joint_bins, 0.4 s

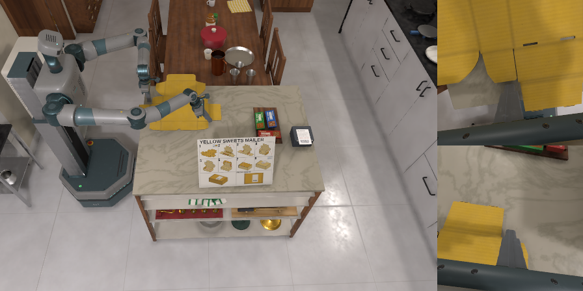R joints 88 7 -92 46 -109 65 -136, 904 -68 34, 46 1 -89, 0 -100 -1, 0. L joints 85 35 -88 121 86 -92 86, 498 127 21, 0 0 -100, -1 -100 0, 0. Torso joints 632. Base. Camera 859 -1394 1637, 5 57 -82, 100 -4 3

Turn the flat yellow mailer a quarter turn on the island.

126 128 126 133 125 127 134 0 126 126 127 124 126 129 126 0 128 128 128 128
